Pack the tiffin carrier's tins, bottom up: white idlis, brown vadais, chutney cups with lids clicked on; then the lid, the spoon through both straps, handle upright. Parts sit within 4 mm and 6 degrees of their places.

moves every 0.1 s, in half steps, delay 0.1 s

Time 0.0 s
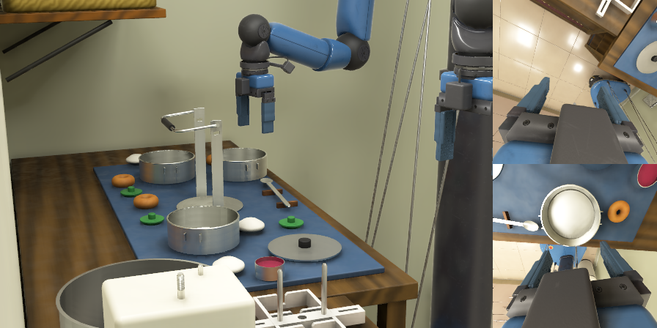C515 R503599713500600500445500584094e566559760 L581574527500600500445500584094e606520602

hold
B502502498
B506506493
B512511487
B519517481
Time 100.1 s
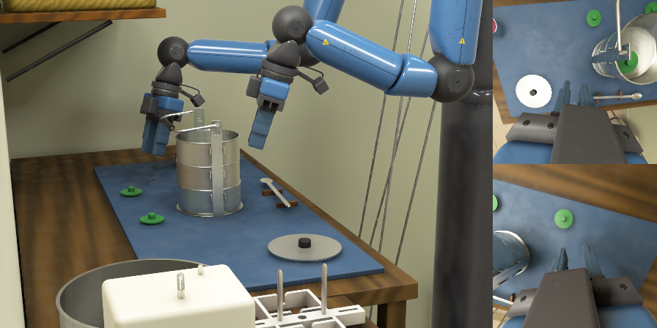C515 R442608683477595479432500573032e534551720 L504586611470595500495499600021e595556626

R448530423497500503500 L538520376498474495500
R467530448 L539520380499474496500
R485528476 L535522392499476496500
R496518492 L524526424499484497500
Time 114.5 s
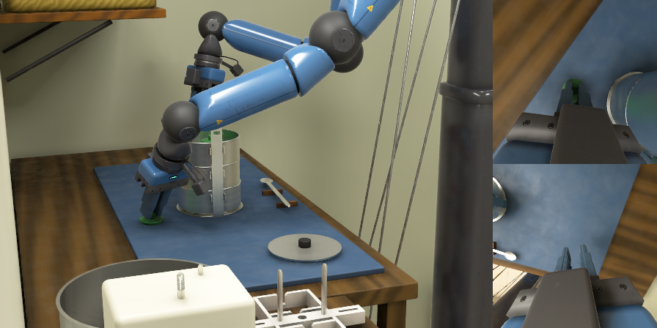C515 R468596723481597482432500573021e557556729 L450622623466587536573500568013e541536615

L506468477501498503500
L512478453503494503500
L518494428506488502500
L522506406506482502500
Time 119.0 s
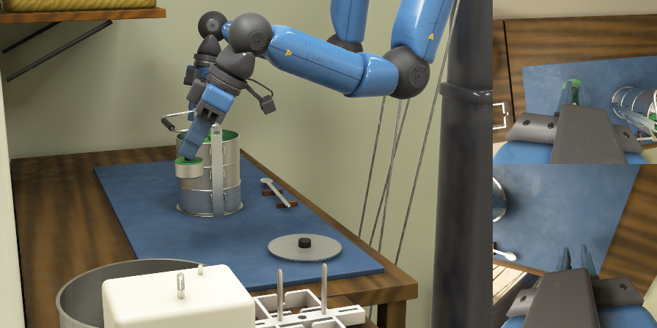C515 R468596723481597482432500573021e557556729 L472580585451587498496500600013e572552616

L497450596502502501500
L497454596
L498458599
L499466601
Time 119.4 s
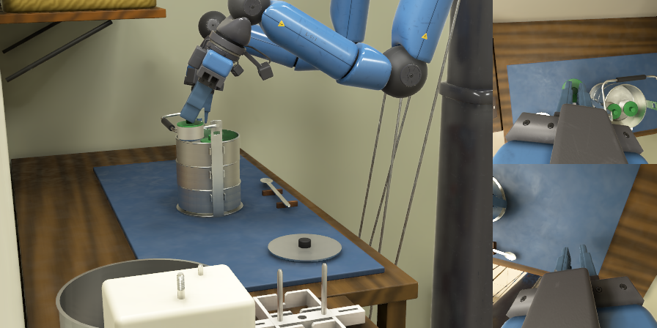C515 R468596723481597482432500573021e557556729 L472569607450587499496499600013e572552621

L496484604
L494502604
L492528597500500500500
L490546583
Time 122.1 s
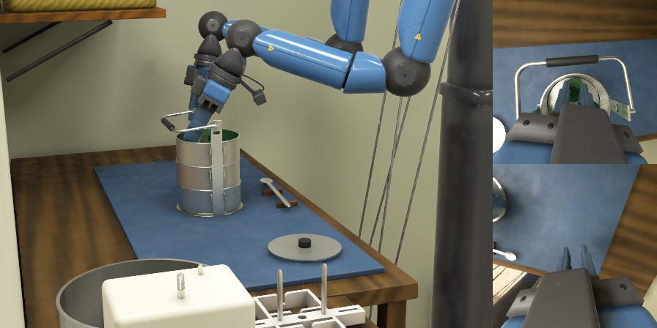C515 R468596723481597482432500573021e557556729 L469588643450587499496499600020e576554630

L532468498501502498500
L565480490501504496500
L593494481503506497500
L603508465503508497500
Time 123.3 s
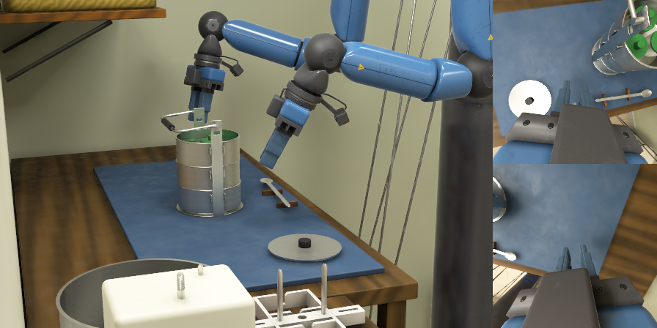C515 R468596723481597482432500573021e557556729 L509596610454589505507497600028e612555631

L545550406498506499500
L540552408498504499500
L534554419496504499500
L523548445
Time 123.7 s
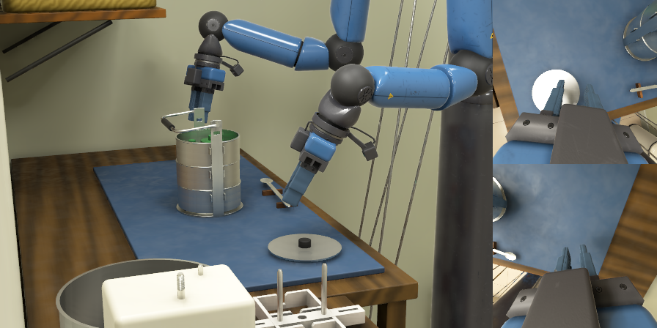C515 R468596723481596482432500573021e557556729 L519607590454589506511498599040e609555635

L512538470
L504522489
hold
hold
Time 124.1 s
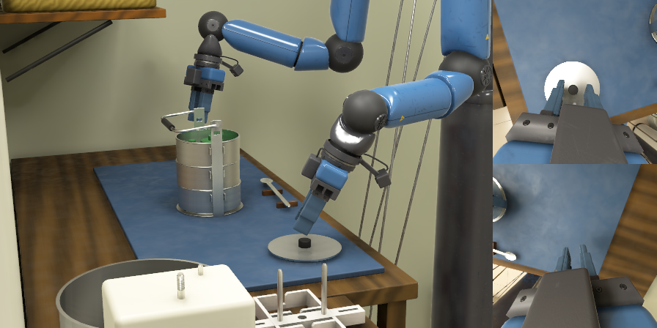C515 R468596723481597482432500573021e557556729 L523616582455589506512500599040e606556634

L502512501
L502526501501502498500
L500530500
L500526500498500499500
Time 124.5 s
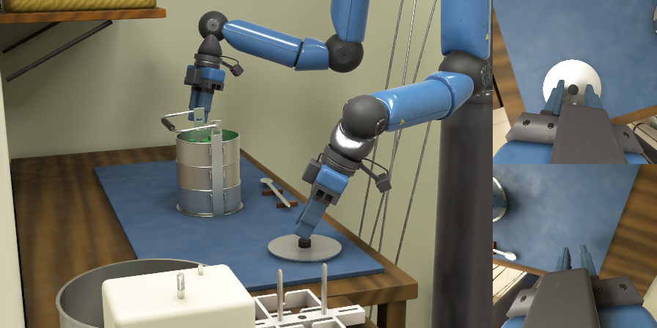C515 R468596723481597482432500573021e557556729 L523618582455589506513500599040e606556634

L502516501
hold
L500500500
L500500500500500500460
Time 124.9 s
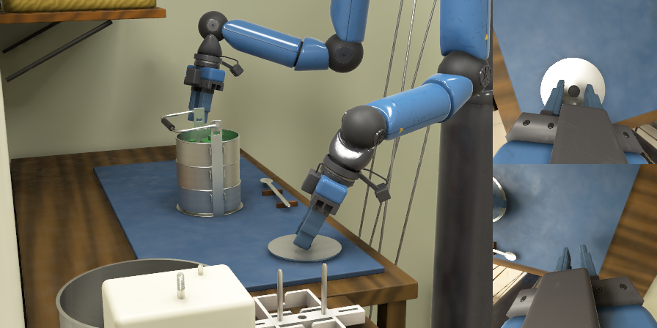C515 R468596723481597482432500573021e557556729 L523622582456589505513500599040e605556634

hold
hold
hold
hold
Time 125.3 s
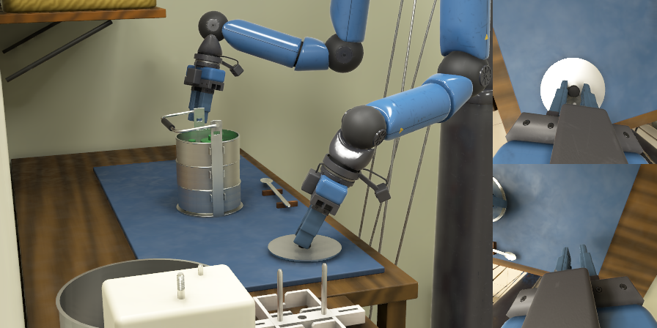C515 R468596723481597482432500573021e557556729 L523622582456589505513500599022e605556634

hold
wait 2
L500478500
L497456503
L487432519
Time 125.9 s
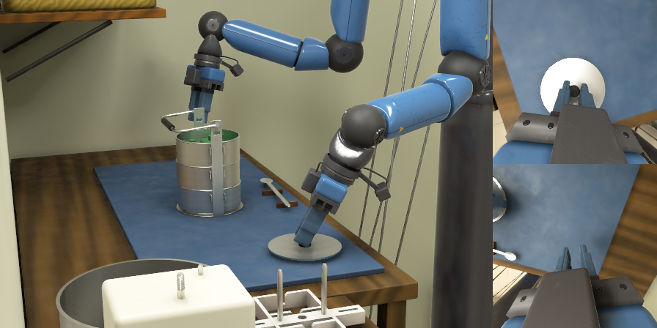C515 R468596723481597482432500573021e557556729 L523621582455589505513500599021e606556634

L477416536502502501500
L469410548502504501500
L464412555501504503500
L463414557501504503500
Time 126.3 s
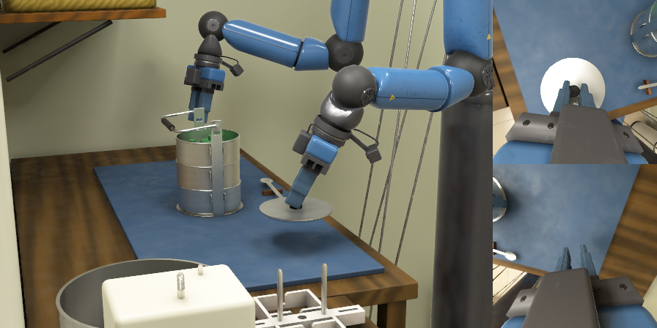C515 R468596723481597482432500573021e557556729 L518603589456589506514500599021e608555634

L461416558503506503500
L458418562503506503500
L456420565503506503500
L453426569
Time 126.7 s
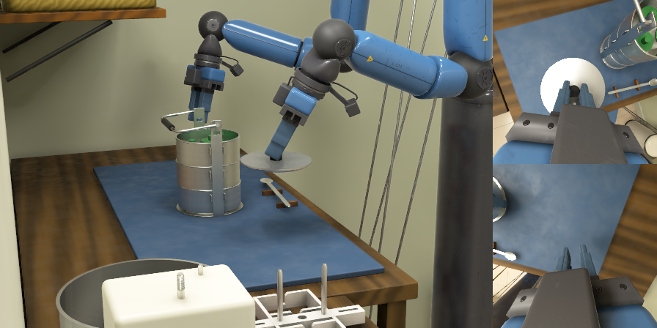C515 R468596723481597482432500573021e557556729 L510585602454589509517499599021e606556630

L449436574502504501500
L446448579
L442462582500502500500
L437478584499502497500
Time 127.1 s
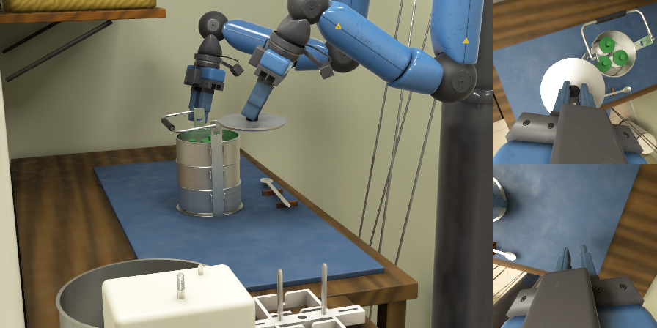C515 R468596723481597482432500573021e557556729 L499570618454588510520499598021e595556626

L435490585499502497500
L437502586499502497500
L441510579499502497500
L456516559
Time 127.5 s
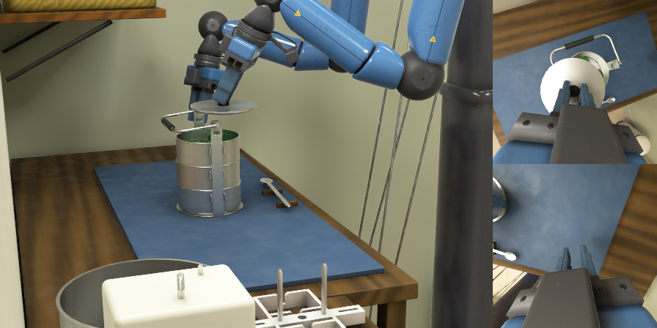C515 R468596723481597482432500573021e557556729 L484568637456589509521500598021e580555627

L473518535500502500500
L488512515
hold
hold
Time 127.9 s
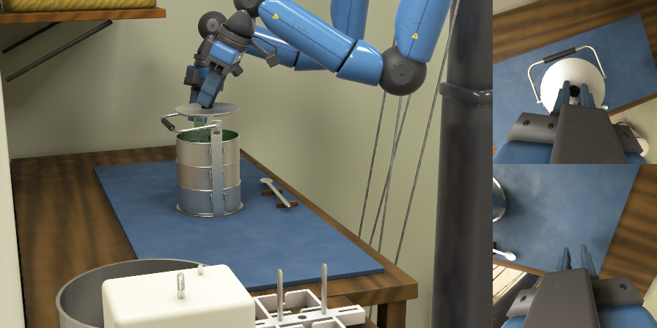C515 R468597723481597482432500573021e557556729 L477571647457590509522500598021e574553630

hold
hold
hold
L498502499
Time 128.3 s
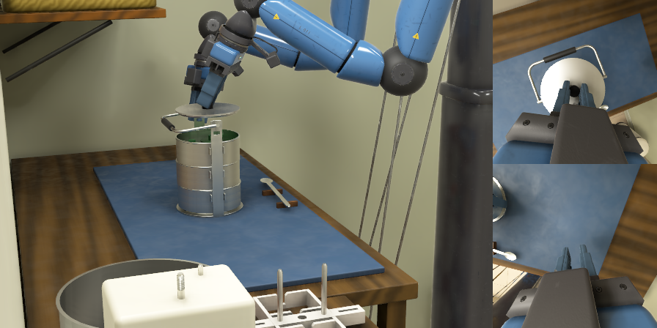C515 R468596723481597482432500573021e557556729 L478572647457590510522500598021e574553630

L499504497499500497500
L499502497
hold
hold
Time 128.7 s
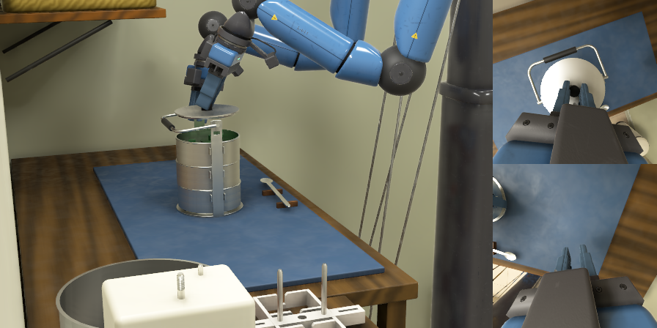C515 R468596723481597482432500573021e557556729 L477572646458590509522500598021e573553630

hold
hold
hold
L502498501
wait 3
L502510501
L503522499500498500500
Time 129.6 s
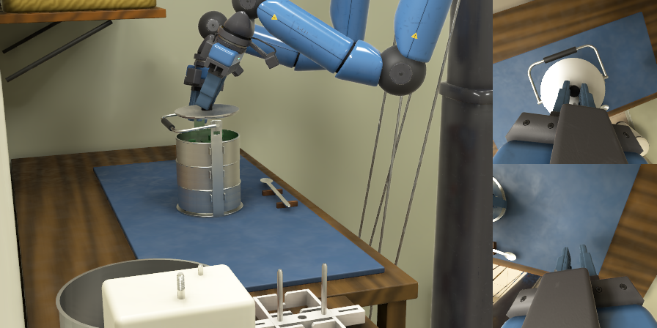C515 R468596723481597482432500573021e557556729 L477572646458590509522500598021e574553630

L501528498
L500530500
L500528500
L500528500
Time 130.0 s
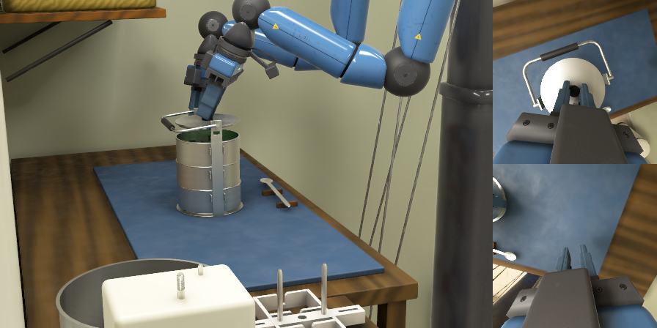C515 R468596723481597482432500573021e557556729 L477578646458590509521500598021e576554630

L502526501
L502522501500500500515
L502514501
hold
